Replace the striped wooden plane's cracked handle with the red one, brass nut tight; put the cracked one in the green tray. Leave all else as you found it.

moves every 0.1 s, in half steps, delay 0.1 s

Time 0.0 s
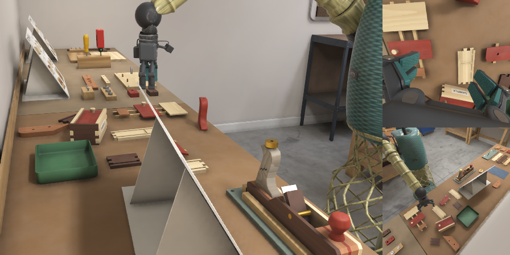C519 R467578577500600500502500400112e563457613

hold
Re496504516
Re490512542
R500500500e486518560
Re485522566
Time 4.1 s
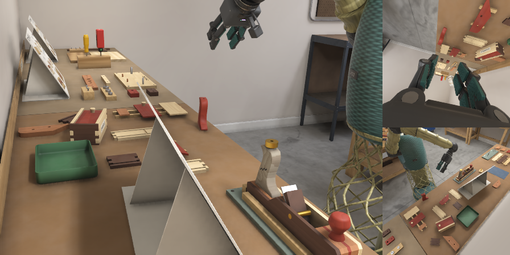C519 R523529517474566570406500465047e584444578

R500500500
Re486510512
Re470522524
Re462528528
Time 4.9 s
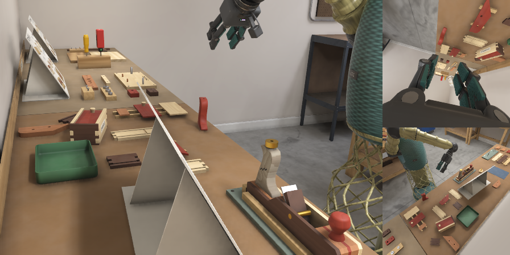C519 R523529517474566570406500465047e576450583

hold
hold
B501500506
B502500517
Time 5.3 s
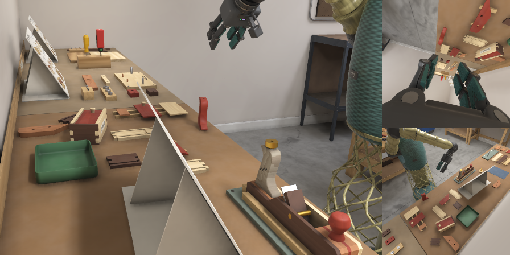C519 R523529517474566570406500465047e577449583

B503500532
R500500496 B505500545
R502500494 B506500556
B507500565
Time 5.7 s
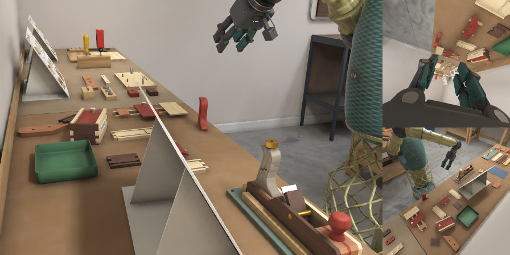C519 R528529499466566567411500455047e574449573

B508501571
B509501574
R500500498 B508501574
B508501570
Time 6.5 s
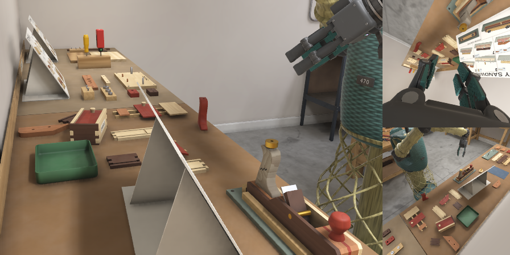C519 R561529440443566549435500424047e575450526

R498500504 B502500517
R496498506
R498498504
hold
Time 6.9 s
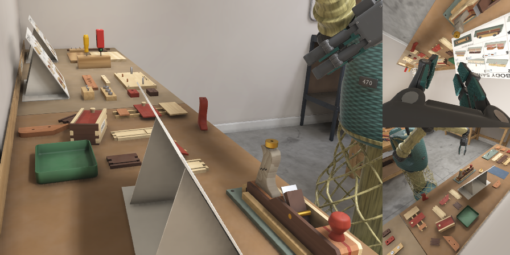C519 R565529435441566546439500421047e577449519

hold
R496508502496502496500e498498504
R490516506492506490500e494494512
R480530510484512482500e478494522
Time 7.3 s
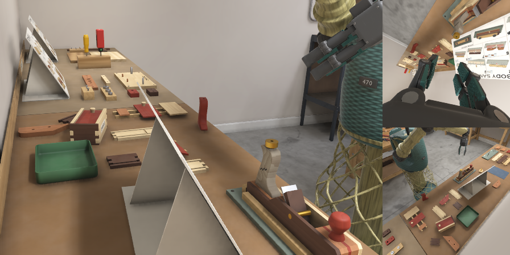C519 R565530436443568546438500422047e576449520

R474544512476518474500
R464562516466524466500
R454576520458528460500e379536579
R452578522452530460500e369546595
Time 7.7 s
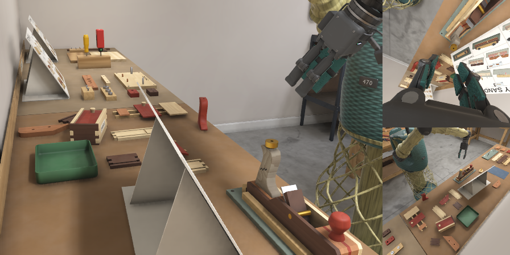C519 R558541438465586537427499432047e566450527

R454578522450530462500e375550605
R462564516456526468500e399546597
R470550512464520476500e423542581
R480534508474514484500e448530560
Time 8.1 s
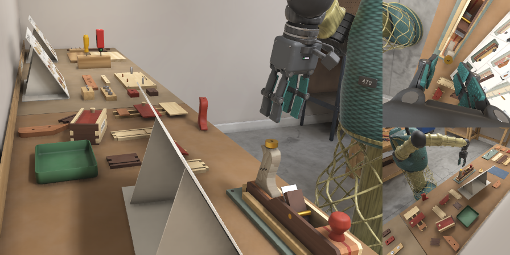C519 R549556442494599510414500449047e541460547

R486522508484510490500e468520540
Re484510522
hold
R502500498
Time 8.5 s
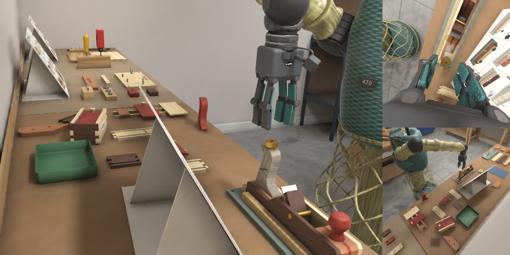C519 R546560444500600500411501454047e533465557

hold
hold
R500500500498500500500
R502504500
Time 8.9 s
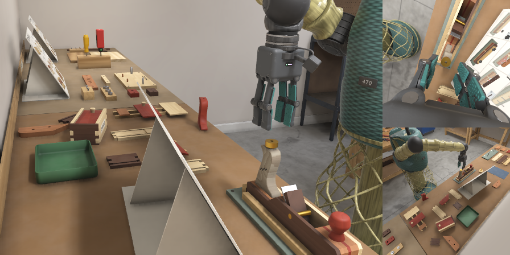C519 R546561444500600501411501454047e533465556

R502510500
R500522498
R500534498
R502538498e494518488
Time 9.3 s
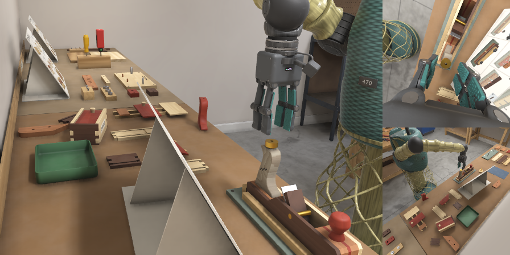C519 R546564443500600500411500454047e533466556

R502536500e492518490
R502530500e494514492
R500518500e498508494
R500510500500500500466e498504498
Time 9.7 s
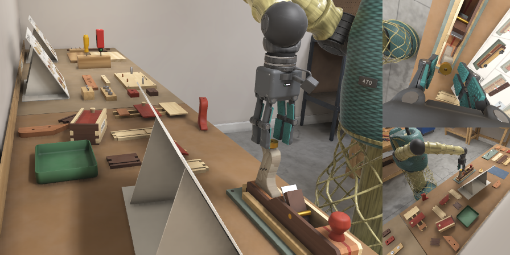C519 R547571443500600500411500454047e532469554

Re500502498
hold
hold
hold
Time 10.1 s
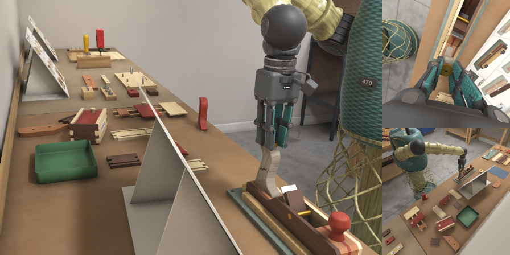C519 R547572443500600500411500454023e532469554

hold
R500500500500476500500
R500500500500432500500e480528508
R500500500500402500500e472542510
R500500500500394500500e472544510
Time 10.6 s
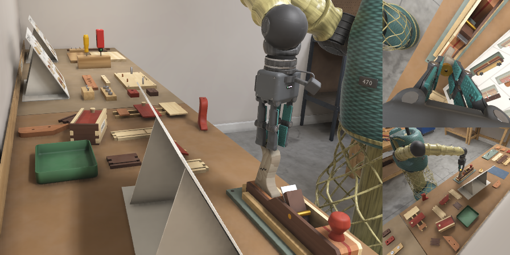C519 R547572443500600500431500428023e530472555

R500500500500392500500e474544508
R500500500500392500500e478540508
R500500500500392500500e480538508
R500500500500392500500e482536506
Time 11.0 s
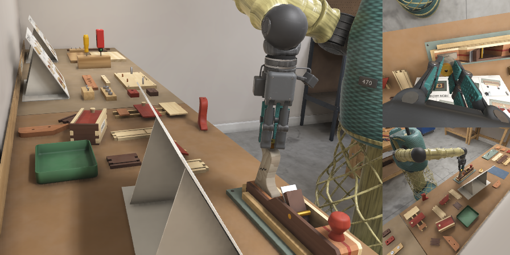C519 R547572444500600500504500400023e524480557

R500500500500392500500e484534504
R500500500500394500500e484536504
R500500500500392500500e486534502
R502500498500394500500e490528500
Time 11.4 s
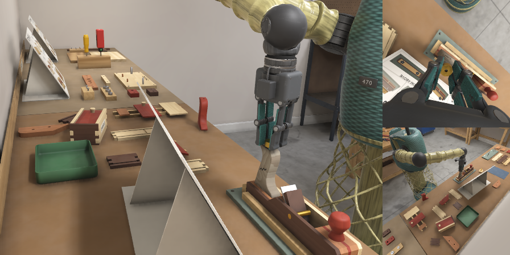C519 R547572444500600500574500433023e521488558

R502500498500396500500e490530500
R502500498500398500500e490530500
R500500498500398500500e490528502
R500500498500398500500e492526500
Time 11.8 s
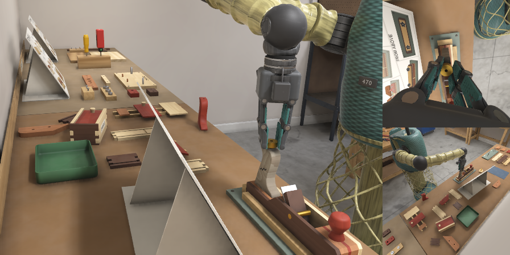C519 R547572444500600500600500505023e518494559

R502500498500398500500e494522500
R502500498500398500500e494522500
R502500498500396500500e494524500
R502500498500396500500e494524500
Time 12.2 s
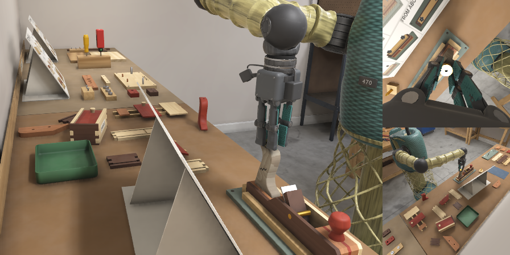C519 R547572444500600500569500572023e517500559

R502500500500396500500e494522502
R502500500500398500500e494522502
R502500500500398500500
R502500500500396500500e496518500
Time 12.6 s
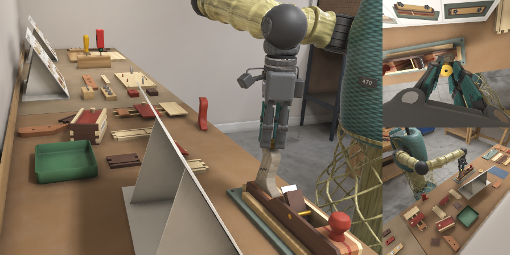C519 R547572443500600500499500600023e515504559

R502500500500398500500e496520500
R500500500500396500500e496522500
R500500500500398500500
R500500500500398500500e496518502
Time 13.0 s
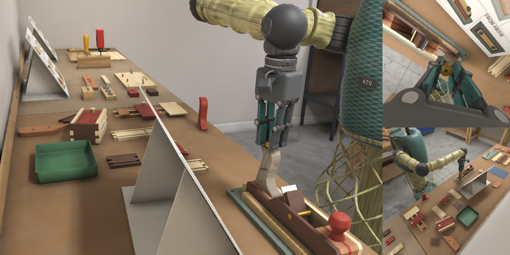C519 R547572443500600500430500571023e515508559

R502500500500398500500
R500500500500398500500e496518502
R500500500500412500500
R502500500500448500500
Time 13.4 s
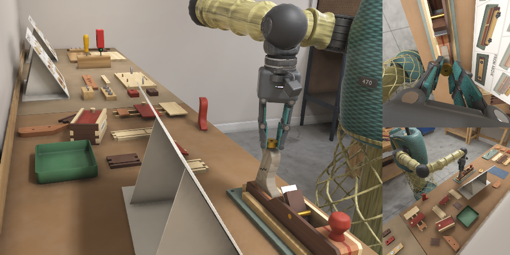C519 R547572443500600500400500504023e514511559

hold
hold
R500500500500500500515
hold
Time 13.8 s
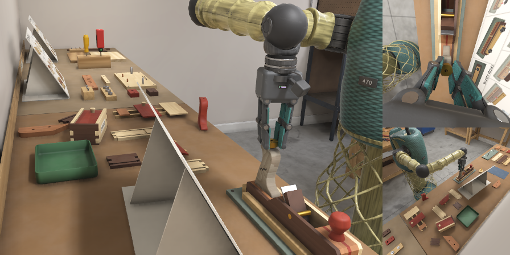C519 R547572443500600500401500489023e514512559

hold
hold
R502500500500502500500
R502498500500532500500e500502500
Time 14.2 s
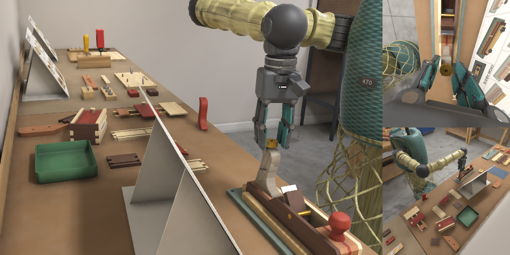C519 R547572443500600500401500489038e514512559

R500498500500572500500e500498502
R500500500500596500500
R500500500500602500500e502484502
R502498500500602500500e502488500
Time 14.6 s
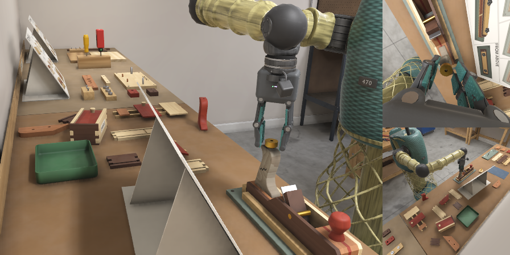C519 R547572444500600500409500542038e514510559

R500500500500602500500e502488500
R500500498500602500500
R500500500500604500500e504482500
R502498500500602500500e502486504
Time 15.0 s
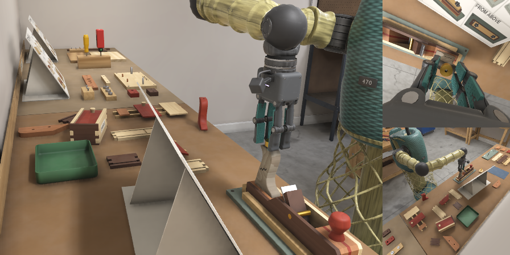C519 R547572443500600500464500593038e515507559

R500500500500602500500e504484500
R500500500500602500500e504480500
R502500500500604500500e504482500
R502498500500602500500
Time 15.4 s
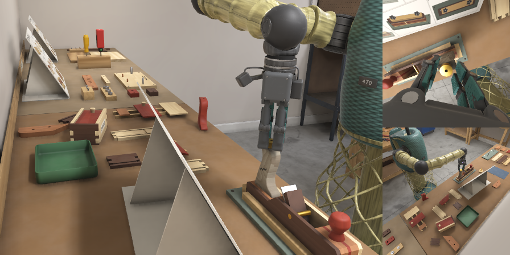C519 R547572443500600500539500592038e516503559

R500500500500602500500e506478500
R500498498500602500500e506480498
R500500500500604500500e506480498
R500498500500604500500
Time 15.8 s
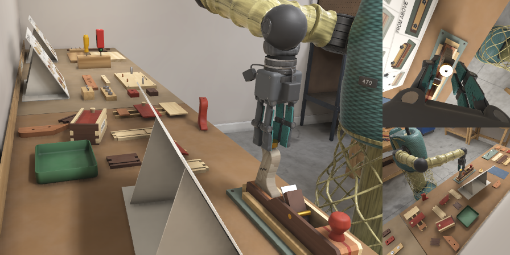C519 R547572443500600500592500539038e517499559

R502500500500602500500e508476498
R502500500500604500500
R500502500500604500500e510474498
R500498500500606500500e510474498
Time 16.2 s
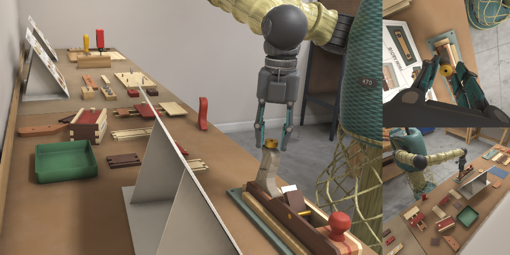C519 R547572443500600500593500464038e519493558

R500498500500606500500e510474498
R500498500500606500500
R500500500500608500500e516466496
R502500500500606500500e516470492
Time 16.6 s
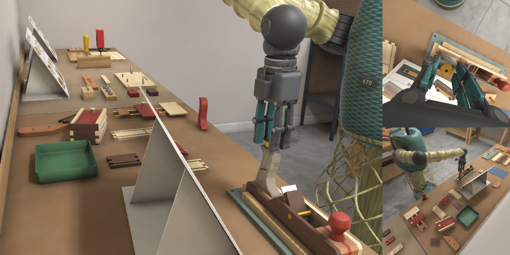C519 R547572443500600500539500408038e522486557

R500500500500608500500e516468494
R500500500500608500500e518464494
R500498500500608500500e520464494
R500500500500582500475
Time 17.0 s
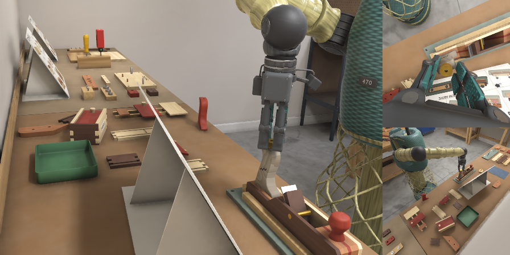C519 R547572443500600500461500408038e525479556

R500500500500540500500
hold
R500498500
hold
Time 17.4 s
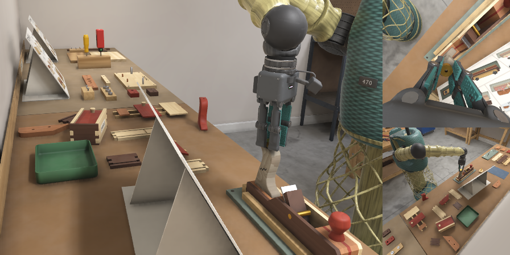C519 R547572443500600500437500423023e528475555

hold
R500498500500476500500e492512504
R500498500500432500500e482528508
R500498500500402500500e478538508
R500498500500394500500
